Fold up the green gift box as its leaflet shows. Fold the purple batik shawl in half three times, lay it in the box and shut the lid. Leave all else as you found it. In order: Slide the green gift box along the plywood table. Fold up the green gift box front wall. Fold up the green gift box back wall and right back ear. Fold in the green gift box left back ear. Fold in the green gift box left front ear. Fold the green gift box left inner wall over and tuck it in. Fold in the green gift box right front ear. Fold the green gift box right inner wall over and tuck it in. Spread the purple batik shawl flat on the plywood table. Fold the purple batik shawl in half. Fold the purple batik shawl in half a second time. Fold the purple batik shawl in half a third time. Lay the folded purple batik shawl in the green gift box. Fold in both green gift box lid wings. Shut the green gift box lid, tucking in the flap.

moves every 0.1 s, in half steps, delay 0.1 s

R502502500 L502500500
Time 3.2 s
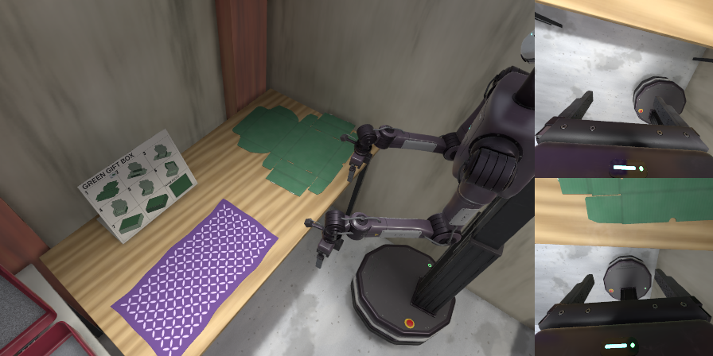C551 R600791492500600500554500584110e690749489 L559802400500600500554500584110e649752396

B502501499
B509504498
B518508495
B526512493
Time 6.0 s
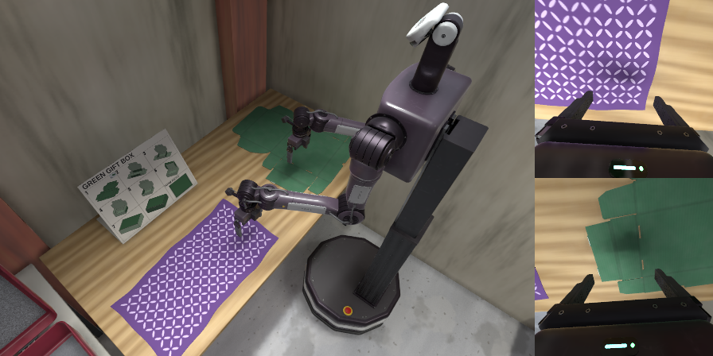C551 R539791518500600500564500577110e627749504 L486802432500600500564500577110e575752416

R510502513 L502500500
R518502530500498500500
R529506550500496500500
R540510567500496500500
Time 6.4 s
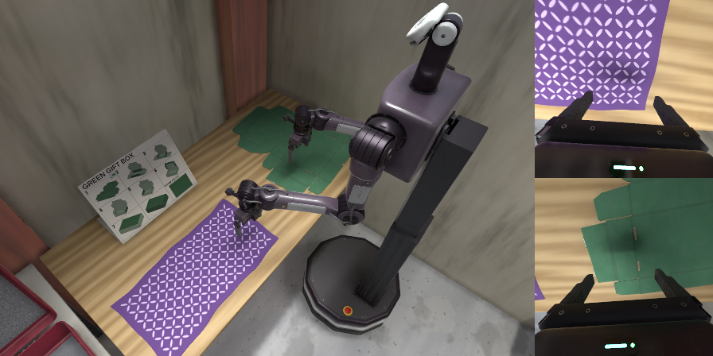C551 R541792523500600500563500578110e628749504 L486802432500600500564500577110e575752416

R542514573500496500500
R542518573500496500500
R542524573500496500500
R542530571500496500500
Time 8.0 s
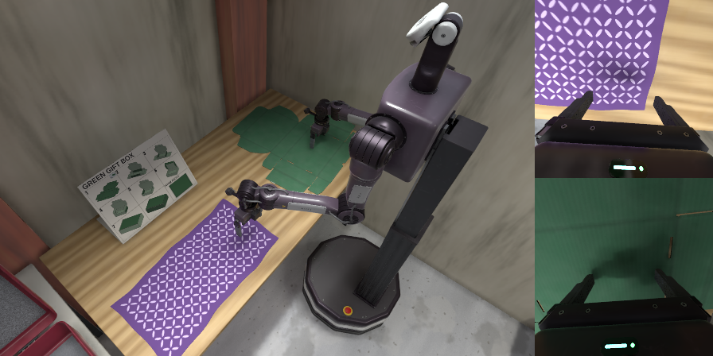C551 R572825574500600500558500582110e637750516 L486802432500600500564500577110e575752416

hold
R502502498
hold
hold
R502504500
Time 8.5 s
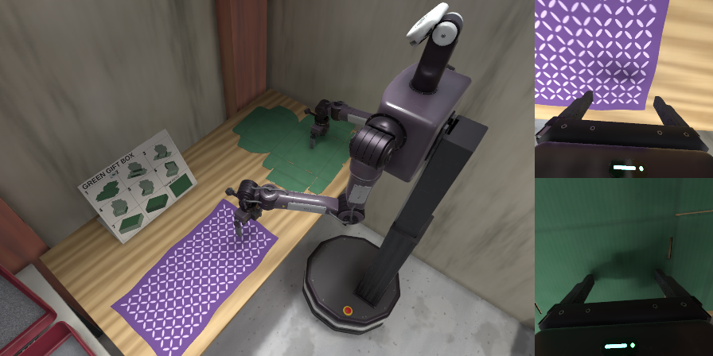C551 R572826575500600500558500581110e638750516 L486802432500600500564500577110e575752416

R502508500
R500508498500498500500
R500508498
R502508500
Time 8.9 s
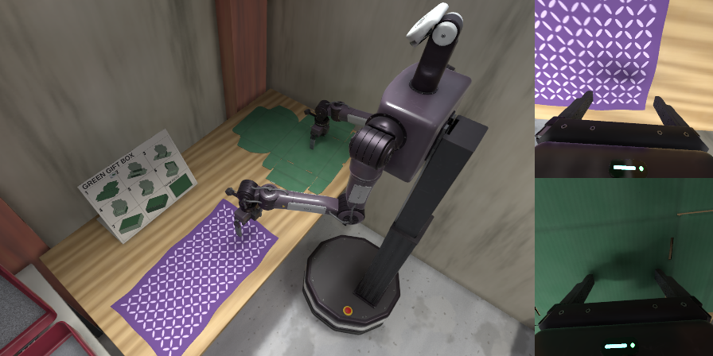C551 R572827575500600500557500582110e637750517 L486802432500600500564500577110e575752416

R502508500
hold
hold
hold
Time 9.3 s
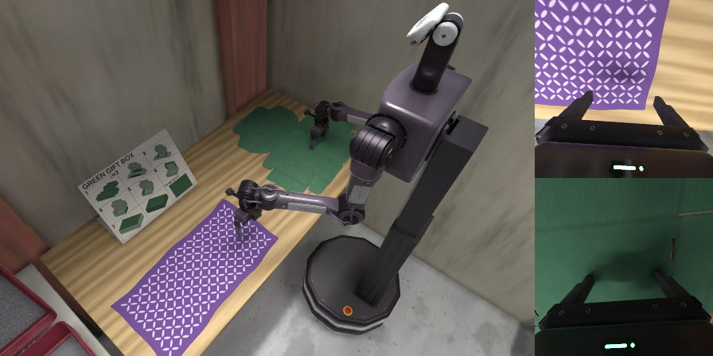C551 R572827575500600500557500582110e637749517 L486802432500600500564500577110e575752416

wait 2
R501508496
R498508486500502500500
R496508472
R494508458
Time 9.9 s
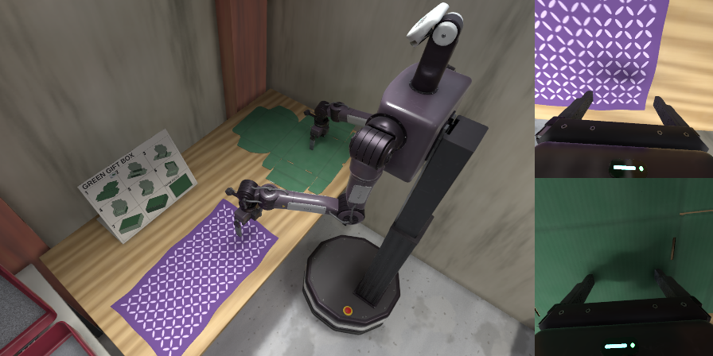C551 R572827573500600500558500581110e637750517 L486802432500600500564500577110e575752416

R493506448500502500500
R493506447
R495508448500502500500
R495508450500502500500
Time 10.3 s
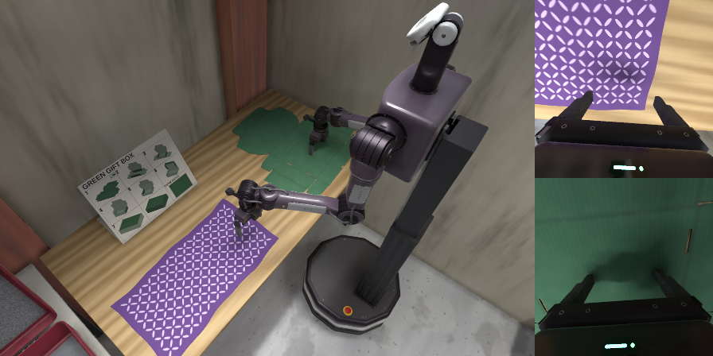C551 R570827563500600500559500581110e640751512 L486802432500600500564500577110e575752416

R497508450498502500500
R497506450500502500500
R497506448500502500500
R499506448500502500500
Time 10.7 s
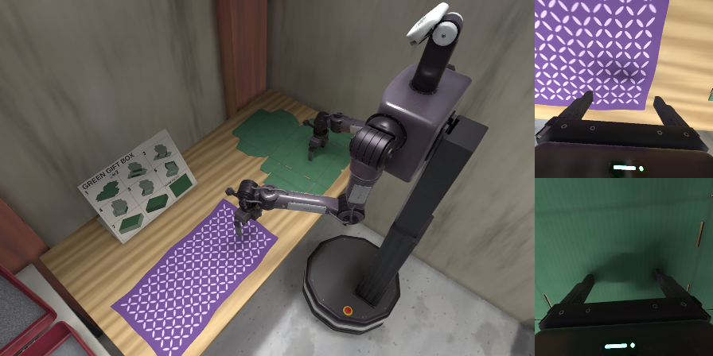C551 R569827553500600500560500580110e643751508 L486802432500600500564500577110e575752416

R499508450500504500500
R499506452
R501506449
R499504452500502500500
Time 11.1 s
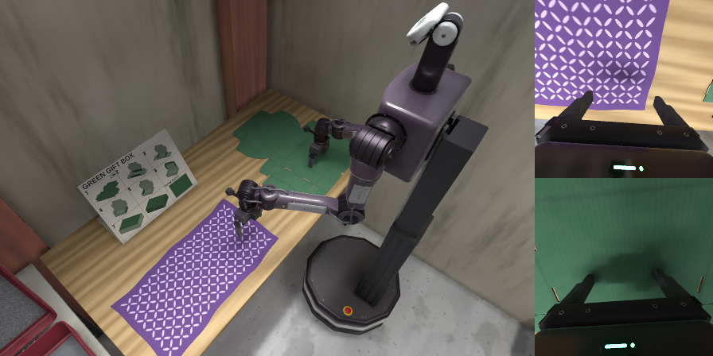C551 R568827542500600500562500579110e647752504 L486802432500600500564500577110e575752416

R501504449
R503506451500502500500
R504506453500504500500
R503506451
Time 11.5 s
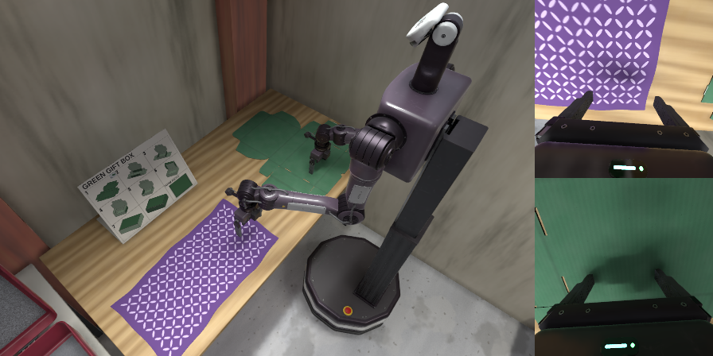C551 R568827532500600500563500577110e651752502 L486802432500600500564500577110e575752416

R506506453
R507506463500502500500
R503506477
hold
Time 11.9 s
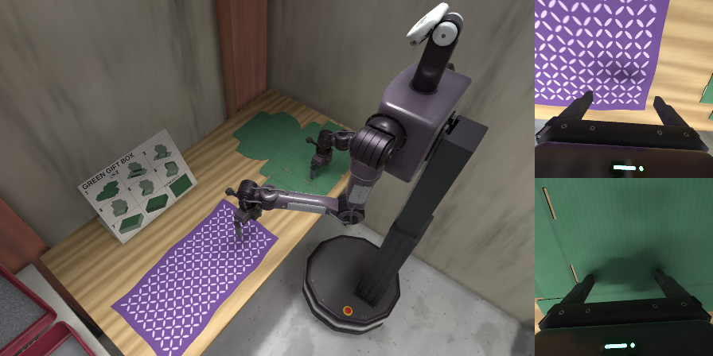C551 R569827523499600500565500576110e654751500 L486802432500600500564500577110e575752416

R504506497
hold
hold
R503498506 L516502512500506500500
R504490516498498498500 L534504526500514500500
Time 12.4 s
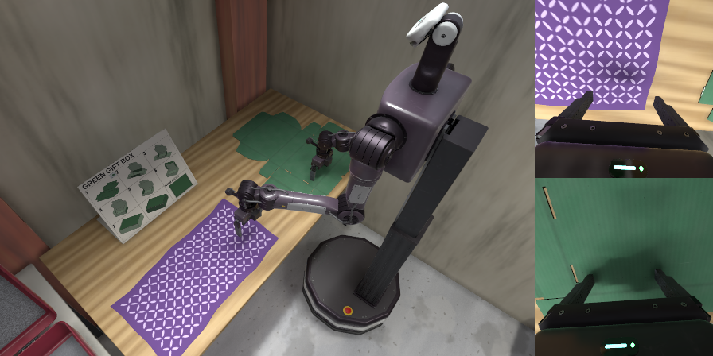C551 R569827522500600500565500576110e654751500 L487802432500600500564500577110e575752416

R502482532 L552506539500520500500
R502480542500498500500 L561508548500526500500
R503488548 L568510553500528500500
R503498552 L568510553500530500500
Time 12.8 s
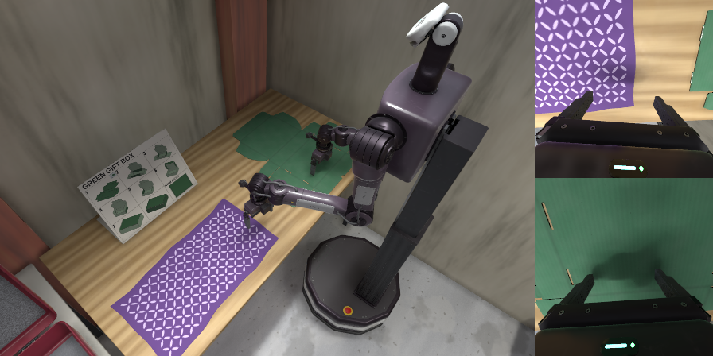C551 R569824531500600500563500577110e652752500 L500803443500600499578500562110e585751413

R503502552 L568510553502530500500
R505502552 L568512553502530500500
R505500552 L568512553500530500500
R505500552 L568512553500530500500
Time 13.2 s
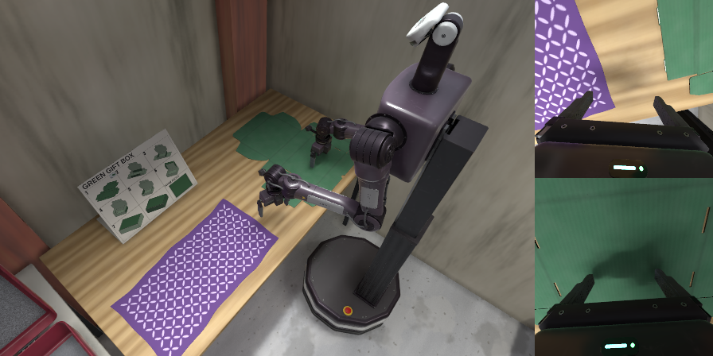C551 R570824542500600499563500577110e649752502 L513805454500600500589500545110e590750409

R505502552 L568512553502530500500
R505502552 L566512551502532500500
R505506550 L568514553500532500500
R506512546 L568516551500532500500
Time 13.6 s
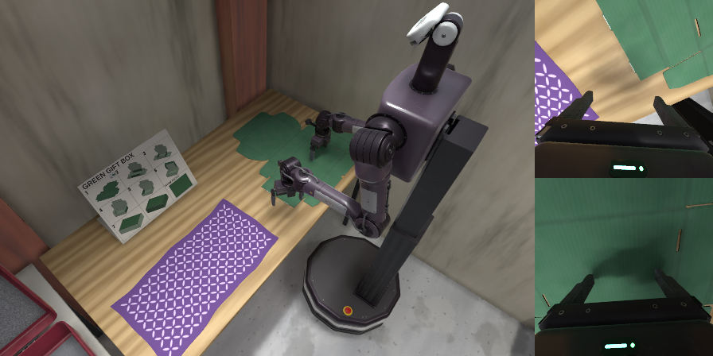C551 R571824553500600499564500577110e645752505 L528808466499600500598501522110e590749402

R505516534 L563514548502532500500
R505518522 L561512546502532500500
L556510541500532500500
R502504502 L552508537500532500500
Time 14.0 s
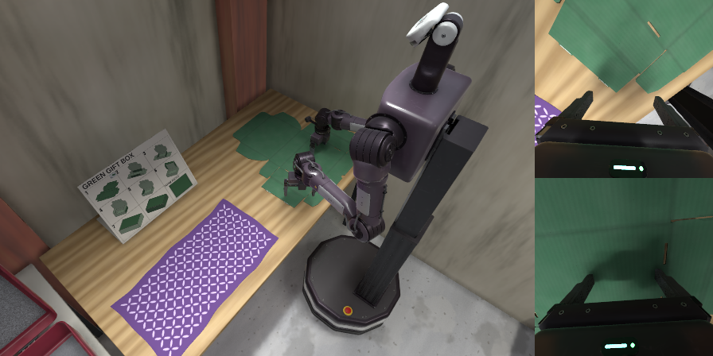C551 R571827560501600499563500577110e642751508 L541810477499600500600501497110e585749398

L551510533502532500500
L547510534502532502500
L547510532502532502500
L547510532502532502500
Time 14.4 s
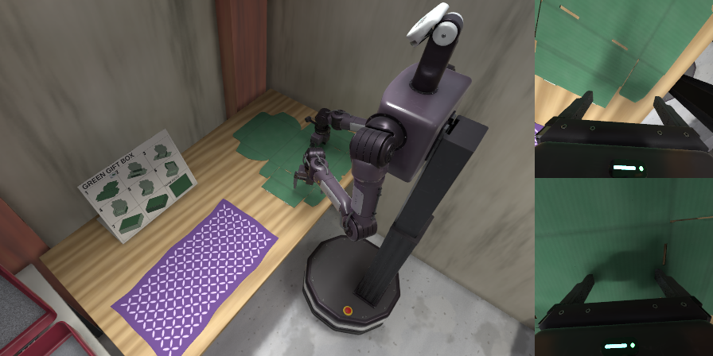C551 R571827560500600500563500577110e642751509 L552812485498600501596502473110e580750399

L547510534502532502500
L547514536500532502500
L552516539500532502500
L555522545502530502500
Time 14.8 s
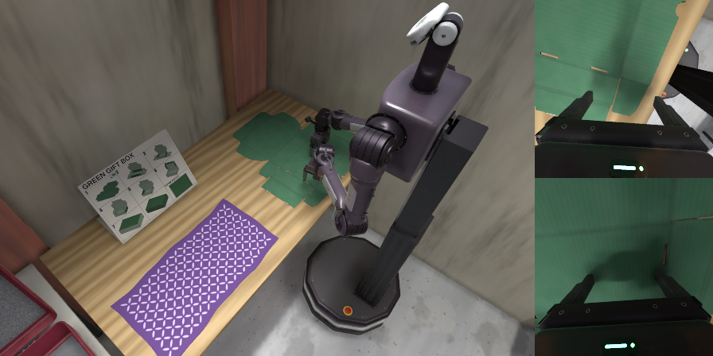C551 R571827560500600500563500577110e642751509 L562815493496600502586504450110e573751403

L555532549502524502500
L549540546502514502500
L535540534502506500500
L521536519
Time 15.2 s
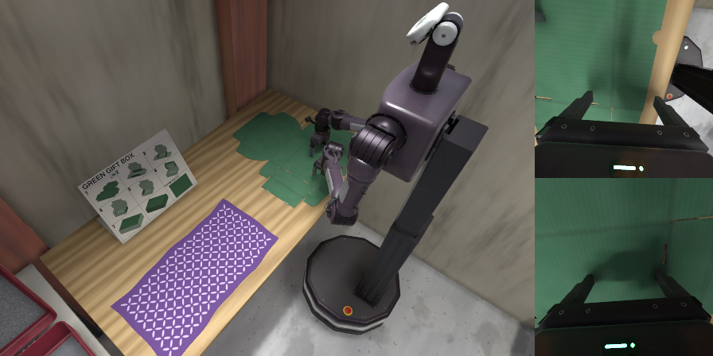C551 R571827560500600500563500577110e642751509 L573822504495600503577506437110e568751413

L509522509
hold
L500502498500500500500
hold
hold
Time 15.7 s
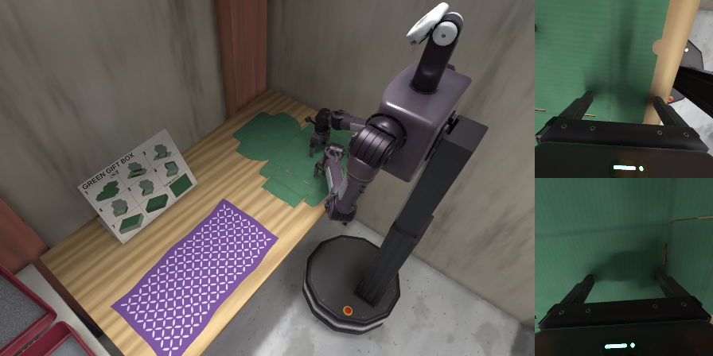C551 R571827560500600500563500577110e642751508 L575826506496600503577505437110e567751417

hold
hold
R502502498 L502502498
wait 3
R500504498
R500510498
R500516498
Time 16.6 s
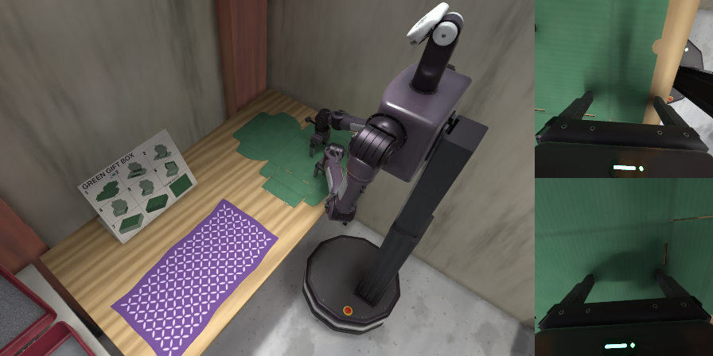C551 R571827560500600500563500577110e642751509 L575826505496600503577505437110e567751417

hold
L500502500
hold
R502514498
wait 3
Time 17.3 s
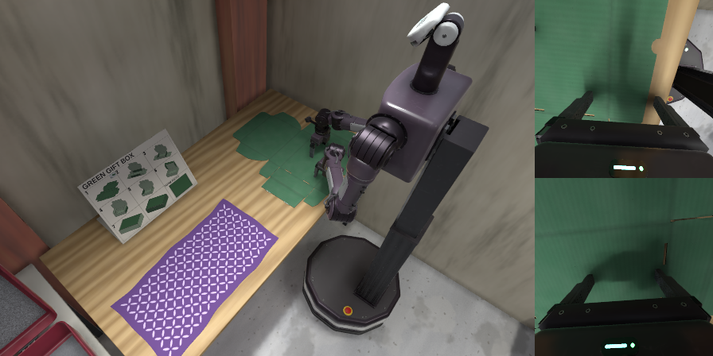C551 R571827560500600500563500577110e642751509 L575826505496600503577505437110e567751417

hold
R500512498
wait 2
L498504502
L495508505
L495508505
R500514498 L496506503
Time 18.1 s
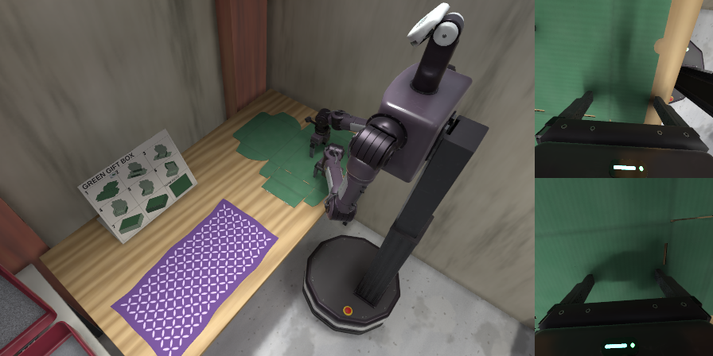C551 R571827560500600500563500577110e642751509 L574827506496600503577505437110e567751417

L500506500
L500506500
hold
L500506500
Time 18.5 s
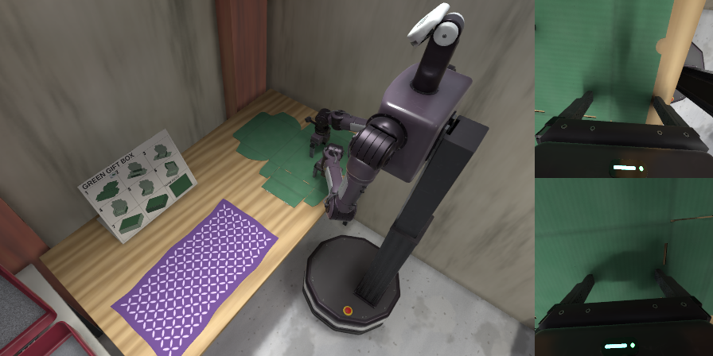C551 R571827560500600500563500577110e642751509 L574827506496600503577505437110e567751418

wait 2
L498506502
L497506505
L495506505
L491504507
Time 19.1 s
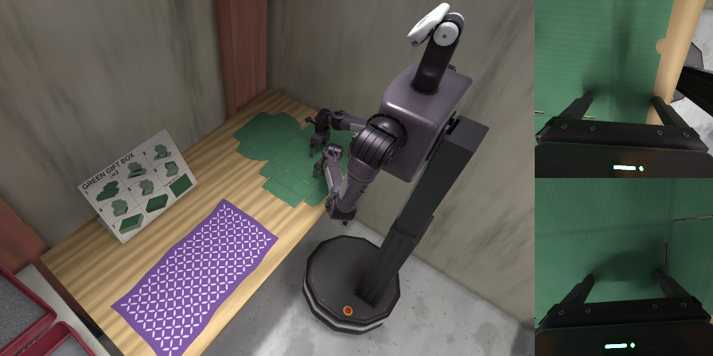C551 R571827560500600500563500577110e642751509 L574827506497600502577504436110e568751419

L489504508
L491504507
hold
hold
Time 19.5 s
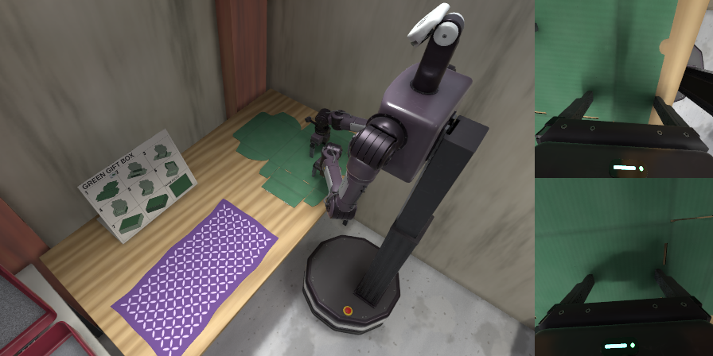C551 R571827560500600500563500577110e642751509 L573827507497600503577504437110e567751419

L494504503
L495504505
L493500505
L493496505
R502514498 L497492505505498503500
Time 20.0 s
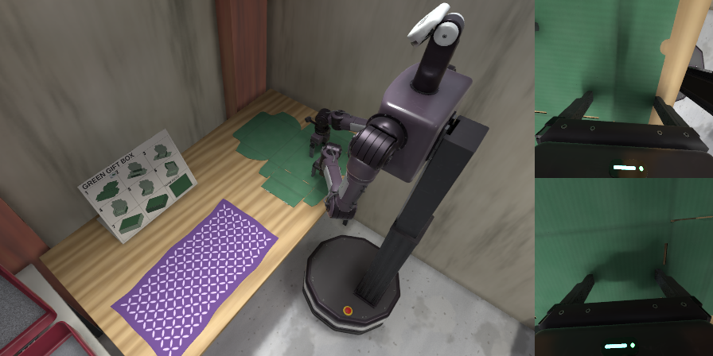C551 R571827560500600500564500577110e642751509 L572827507496600503577504437110e567751419

L499488504505498503500
L499484504505500503500
L497482505505500503500
R504516497 L497482505505500505500
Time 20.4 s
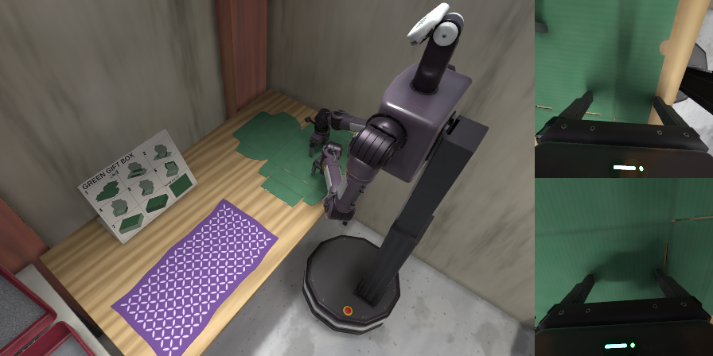C551 R571827560500600500564500577110e642751509 L572824508494600505577508437110e566751418

L498484500505500507500
L496482503507500507500
L497482505507500507500
L497482505505500507500
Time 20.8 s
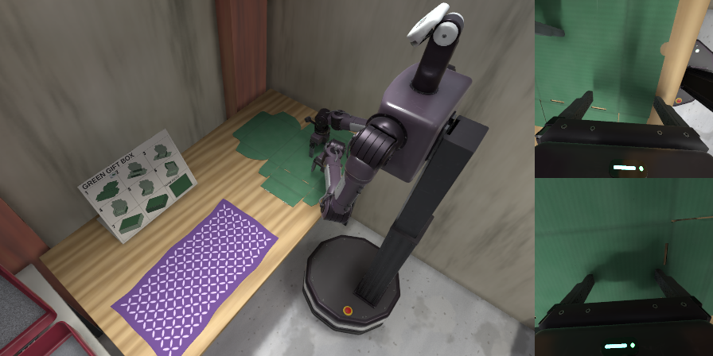C551 R571827560500600500564500577110e642751509 L571820508489599510577515437110e562751416

L495482505505500507500
L495484505505500507500
L497488505505500505500
L496494503
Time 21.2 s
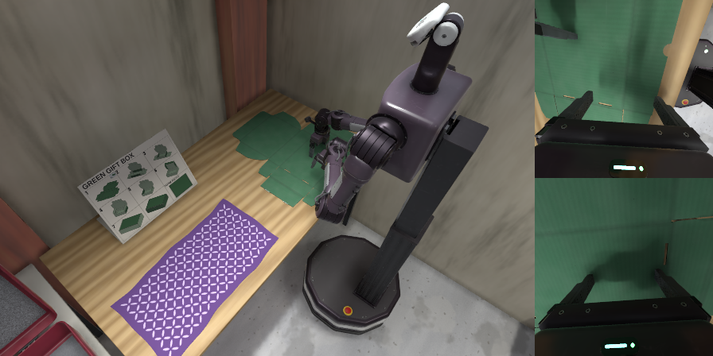C551 R571827560500600500564500577110e642751509 L570815509483598514576521438110e558750416

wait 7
R506518497
R506520497
R506522497
hold
hold
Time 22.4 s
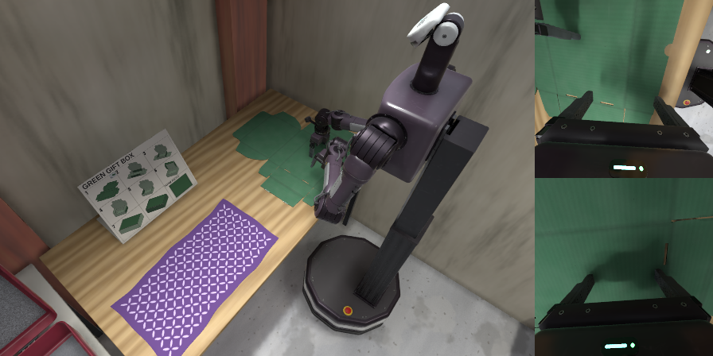C551 R571827560500600500564500577110e642751509 L570815509483598514576522438110e557749416

R506524497
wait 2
L500504502 B497502500
B489509500
B478517500
R509524479 B467525500
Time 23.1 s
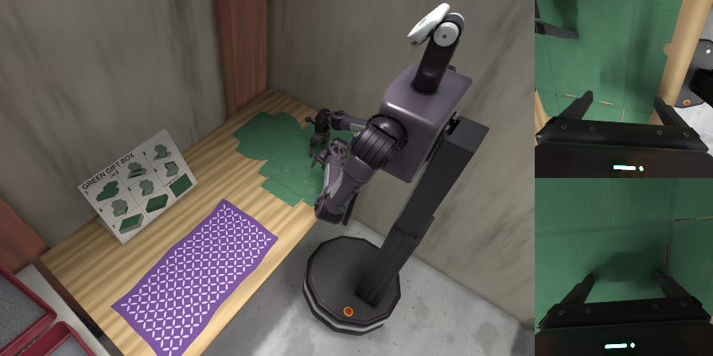C551 R571827560499600501564500577110e642751507 L570815508483598514576522438110e557749413

L501498490502500502500 B459532500
R509524481498498498500 L501500494 B455535500
B455535500
B458532500
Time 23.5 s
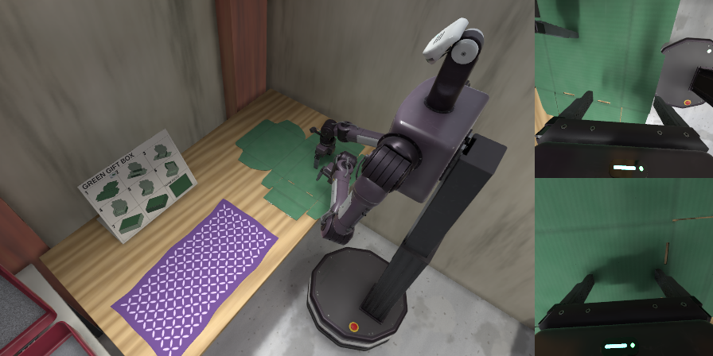C551 R576827534499600501563500577110e648751480 L576815483482597515575523438110e563749386

B464528500
B473520500
B485512500
hold
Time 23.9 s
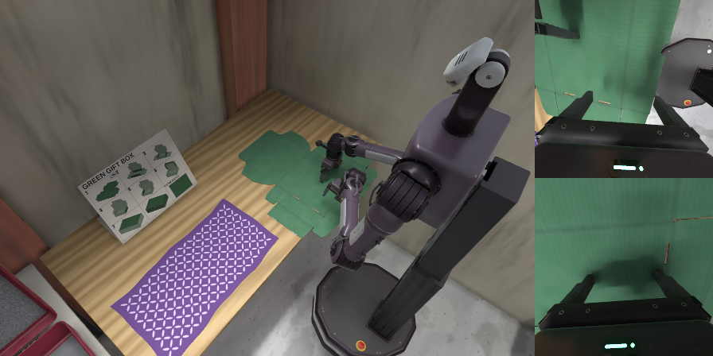C551 R581827516499600501563500577110e651751464 L580815465482597515575523438110e566749371

hold
hold
hold
hold
